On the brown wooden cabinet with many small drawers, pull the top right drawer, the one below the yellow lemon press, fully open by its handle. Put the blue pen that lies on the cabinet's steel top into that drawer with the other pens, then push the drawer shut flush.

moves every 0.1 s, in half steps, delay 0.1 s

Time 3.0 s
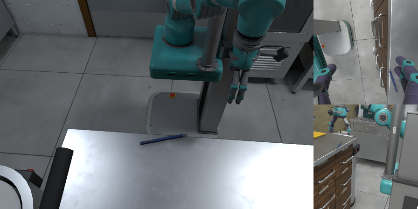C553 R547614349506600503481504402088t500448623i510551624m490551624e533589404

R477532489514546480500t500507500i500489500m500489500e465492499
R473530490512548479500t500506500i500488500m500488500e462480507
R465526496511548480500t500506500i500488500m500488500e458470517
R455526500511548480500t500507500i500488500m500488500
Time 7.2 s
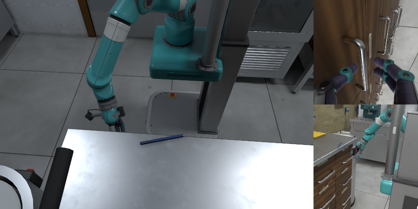C553 R466681342520585452507548587025t500480622i510519623m490519623e484594412

R507528482
R504518490
R501508496
hold
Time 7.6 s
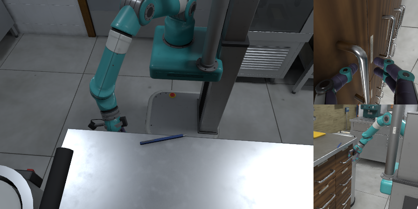C553 R467686339520585451507548587025t500480622i510519623m490519623e484597410

hold
Rt500501500i500499500m500499500
Rt500505500i500495500m500495500
hold
Rt500505500i500495500m500495500
R500500500500498500500t500505500i500495500m500495500
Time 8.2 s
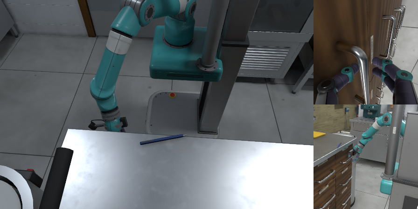C553 R467686339520585451507548587017t500484622i510515623m490515623e484597410

Rt500505500i500495500m500495500
Rt500505500i500495500m500495500
Rt500505500i500494500m500494500
Rt500499500i500494500m500494500
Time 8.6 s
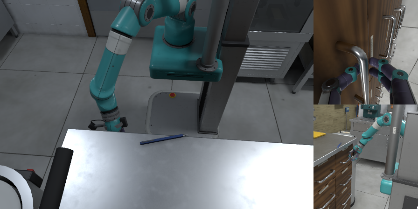C553 R467686339521585451506548587006t500489622i510510623m490510623e484598410

Rt500499500i500494500m500494500
Rt500504499i500498499m500498499
R500500508t500513495i500493496m500493496
R502500521t500520490i500488493m500488493
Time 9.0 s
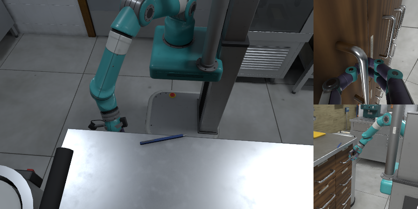C553 R467686339520585451506549587000t500490622i510504622m490504622e484597410

R505502544501500499500t500524486i500485492m500485492
R506502565503500500500t500520488i500489494
R507500582503500500500
R507500596503500500500
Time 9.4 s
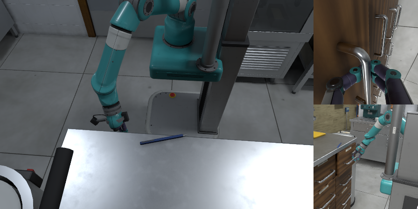C553 R468687348520585452507548588000t500497620i510499620m490500621e483590415

R507500605504500499500t500518489i500490495
R508498606
R508498606504498499500
R508500606506498500500i500490494
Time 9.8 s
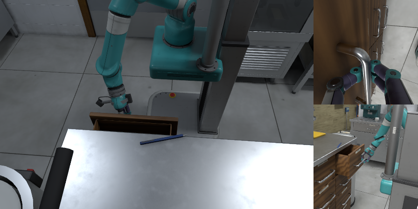C553 R470687370521586453507546588000t500497620i510499620m490500621e481582424

R508500606506500500500
R507500605504500499500
R507500605504500499500
R508500603504500499500
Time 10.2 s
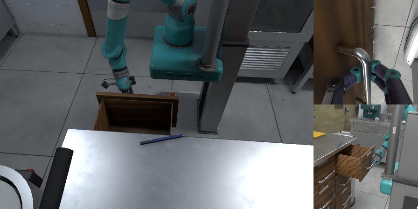C553 R471687392521587456507544590000t500497620i510498620m490500621e479576434

R508500600504500499500
R507500590504498499500
R505500572
R503500554503500500500
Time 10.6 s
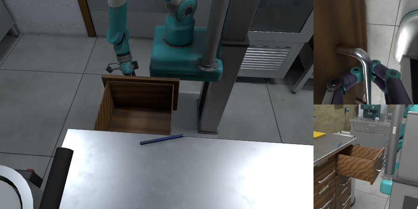C553 R473687413521588458507542591000t500498620i510498620m490500621e476573444

R502500535
R502500521
R502498513
R502498513
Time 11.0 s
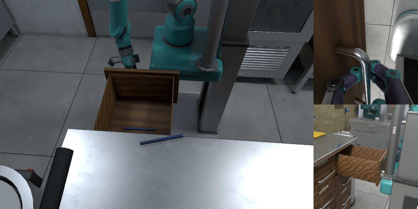C553 R474687418521589459507541591000t500496621i510498620m490499620e475573447

Rt500519488
hold
hold
R500500503
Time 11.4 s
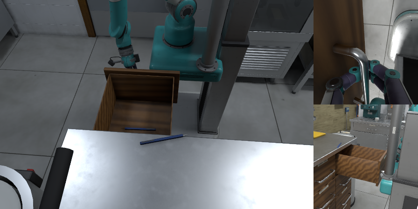C553 R474687418521589459507541591000t500495621i510497619m490498620e475573447

hold
hold
hold
R500500503
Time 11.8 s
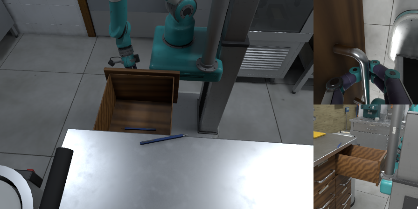C553 R474687418521589459507541591000t500496621i510497619m490498620e475573447

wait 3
Rt500517490i500493496m500491495
Rt500507496i500497498m500497498
Rt500498500i500501500m500501500
Rt500497500i500503500m500503500
Rt500497499i500504500m500504500
Rt500496499i500505500m500505500
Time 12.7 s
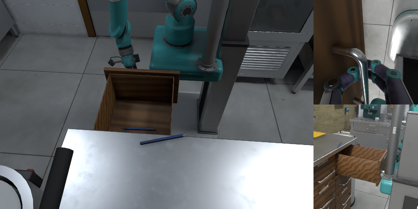C553 R474687418521589459507541591000t500492621i510500619m490501620e475573447

Rt500490500i500513502m500513502
Rt500488501i500514503m500514502
Rt500493501i500512503m500512502
Ri500508502
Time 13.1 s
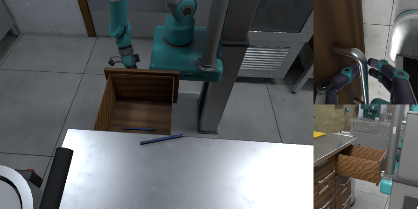C553 R474687418521589458507541591017t500482621i510513622m490514622e475573447

Rt500499501
R496484507t500500501
R492462520t500500501
R490436524
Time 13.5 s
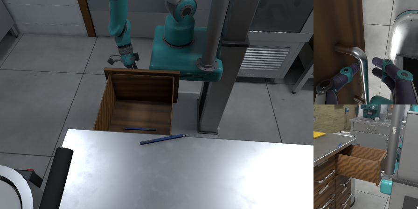C553 R472682421521588458507541591021t500481622i510517623m490517623e477570450

R490412518501498501500
R494398506503498503500
R500392492506496503500
R510402467506494503500
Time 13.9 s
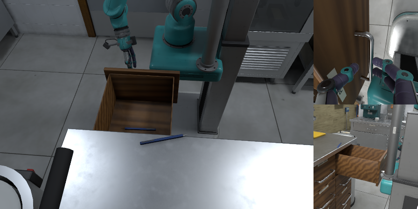C553 R472663422520590460505539592021t500481622i510517623m490517623e496558457

R516418440507494504500
R522442415506494506500
R526466399506494506500
R527480392504494504500
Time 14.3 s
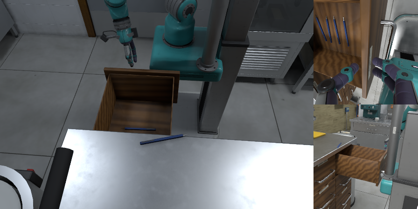C553 R476650406517593467499534594021t500482622i510517623m490517623e507556456

R529484391504494504500
R530484389503494506500
R530484389504494507500
R530486389506494506500
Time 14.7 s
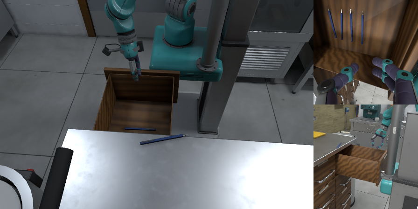C553 R482646383514595472494529595021t500482622i510517623m490517623e506558445

R531486391506494506500
R530486389503494506500
R530486389503494506500
R531488391504494507500
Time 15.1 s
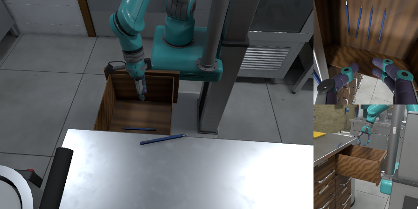C553 R488643360510597477488524596021t500482622i510517623m490517623e506565430

R531488391506494506500
R530488392504494504500
R527488395504494504500
R523490413503494506500
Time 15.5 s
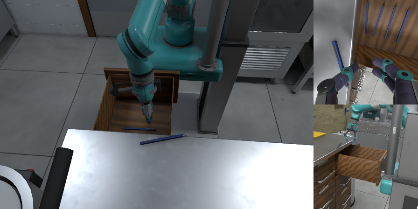C553 R494640335506598483483518597021t500482622i510517623m490517623e506580411

R518494439501496504500
R511498466
hold
hold
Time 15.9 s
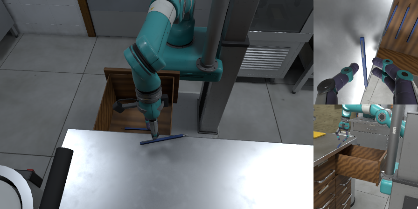C553 R496639329505598483481517597021t500482622i510517623m490517623e507593403

hold
Rt500499500i500501500m500501501
Rt500491503i500509503m500509503
Rt500477504i500524504m500521504
Rt500465502i500537502m500536502
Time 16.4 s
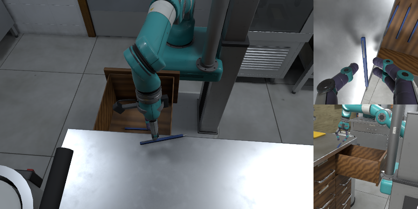C553 R496639329505598483481518597039t500473625i510526626m490525626e507592403

Rt500463497i500536497m500536498
Rt500476495
Rt500487496m500513496
hold
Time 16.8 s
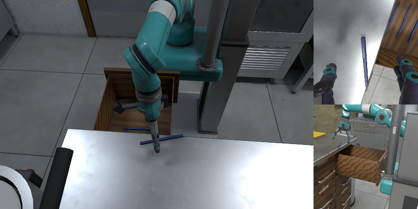C553 R496639329505598483481518597106t500439623i510559624m490559625e507592403

Rt500498499
Rt500506500i500495500m500495500
R501502499t500512500i500488500m500488500
R501506499t500512500i500488500m500488500
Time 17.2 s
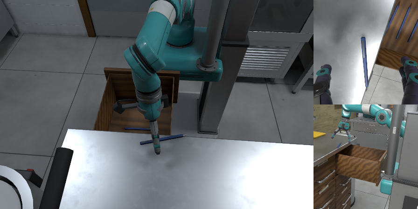C553 R496639329505598483481518597104t500440623i510558624m490559624e507593403

R501508499t500510499i500490499m500490499
R501508499500498500500t500507500i500489497m500490498
R501508499t500506500i500489494m500489494
R501508496t500505499i500487488m500487489
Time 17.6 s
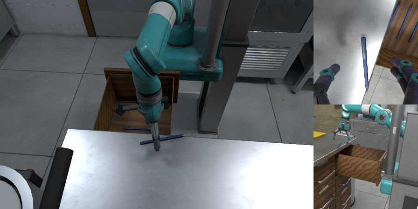C553 R496641329505598483480518596077t500452622i510543622m490544622e507593402

R501508496t500506497i500488489m500488488
R501508499t500508493i500489492m500489491
R501508499t500509490i500490496m500490496
R501508499t500512489i500491499m500490499
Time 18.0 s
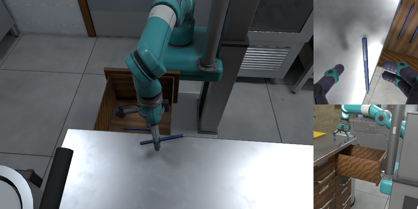C553 R496643328505598483480517596053t500461618i510528610m490528610e507594402

R501510499t500509492i500494499m500489499
R501508499500498500500t500507496i500495500m500495500
R501508499t500505499i500495500m500495500
R501510499t500505500
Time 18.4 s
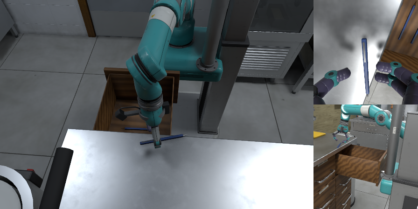C553 R497645328506598483480517596033t500472608i510520609m490518609e507595402

R501510499t500510500i500497500m500498500
R501510499t500507500
R500510497t500505500
R499510499t500499499
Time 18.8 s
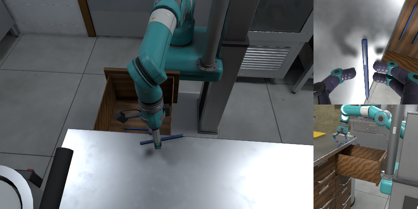C553 R497647327506598483480517596021t500481609i510517609m490516609e507595401

R500510500t500501499i500497499m500498499
R500510500t500500499i500499500m500500499
R500510500t500502500i500501500
R500512500i500501500m500501500
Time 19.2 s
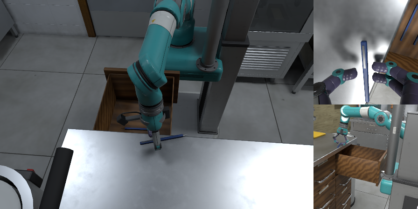C553 R497650327506598483480517596020t500481608i510515609m490516609e507595401

R500510500
R500512500i500501501
R500500500m500501501
Rm500501502
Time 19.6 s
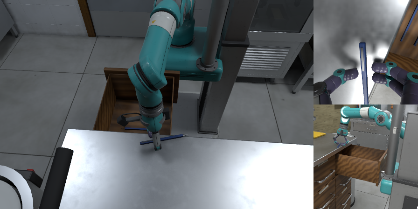C553 R497650328505598483480518596018t500482608i510514607m490515607e507595401

Ri500503502
Ri500503502m500501501
Rm500501501
Ri500503502
Rt500503500i500500502m500498501
Rt500505500i500496501m500495500
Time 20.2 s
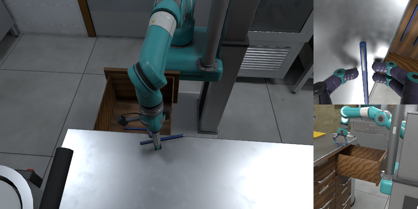C553 R497650328505598483479517596017t500484608i510515609m490515609e507595401

Rt500505500m500495500
Rt500504500i500495500m500495500
Rt500503500i500495500m500495500
Rt500503500i500495500m500495500
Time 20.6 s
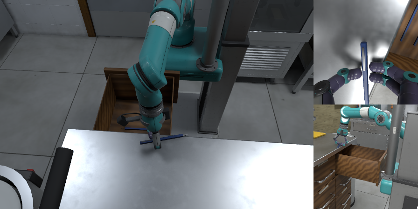C553 R497650327505598483480517596006t500488608i510509609m490509609e507595401

Rt500503500i500495500m500495500
Rt500499500i500499500m500499500
R500502497t500502498i500499499m500498498
Rt500505496i500497497m500496497
R500502500t500506496i500496497m500496497
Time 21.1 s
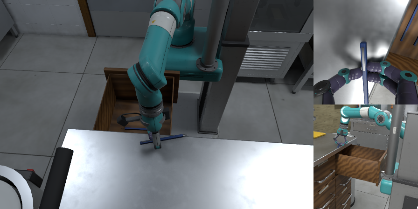C553 R497650327506598483480517596004t500489608i510508609m490508609e507595401

R500502500
Rt500506497i500495498m500495497
hold
hold
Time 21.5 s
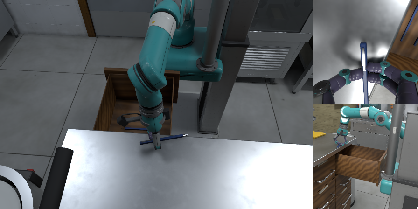C553 R497650327505598483480517596004t500490607i510508608m490507609e507595401

hold
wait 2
R499486504
R494472511
R488470530500504500500
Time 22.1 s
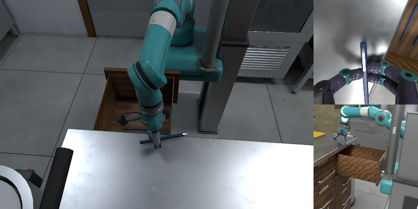C553 R497648328506598483480518596003t500490607i510508609m490508609e507593402

R481482548500506500500
R471502570500510497500
R464520588499516496500
R461528599499518496500
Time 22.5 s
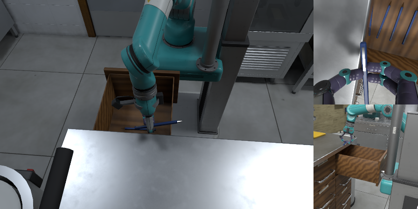C553 R490648345506598481489519598003t500490607i510508609m490507609e506577414

R463532601500516497500t500505498i500495497m500494497
R461538599500516497500
R461546597500516497500
R466558589501516499500
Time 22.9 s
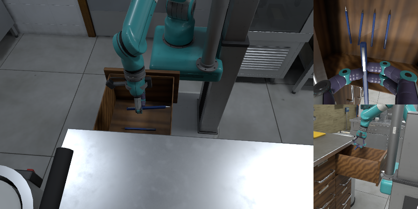C553 R483655363506598479500521598003t500490607i510507609m490507609e503568427

R473574577503512500500
R479590558504508501500
R486600543503506503500
R492606528503504503500
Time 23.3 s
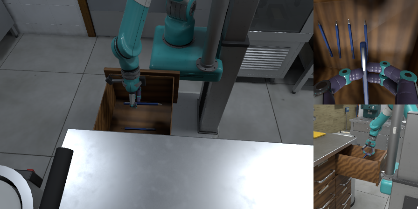C553 R478674376504598480507519598003t500490608i510507609m490507609e498570426

R496608521503502503500
R497602517501500504500
R499590513501500504500
R499566507
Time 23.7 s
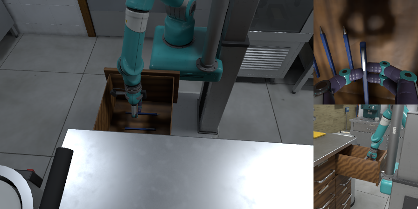C553 R477695380502598482507518598003t500489608i510507609m490507609e492581416

R500544503
R500524500
R500512500
hold
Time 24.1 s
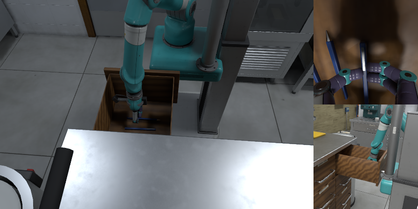C553 R477702380502598482507518598003t500489608i510507609m490507609e490586413

hold
R500500500
hold
Rt500504498i500496498m500495497
Rt500502499i500499499m500498499
Rt500499500i500501500m500501500
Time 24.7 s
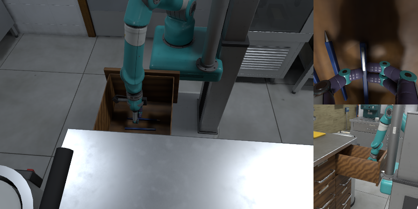C553 R477702380501598482507518598004t500489608i510507609m490507609e490586413

Rt500498500i500502500m500502500
Rt500496500i500504500m500504500
Rt500496500i500504500m500504500
Ri500504500m500505500
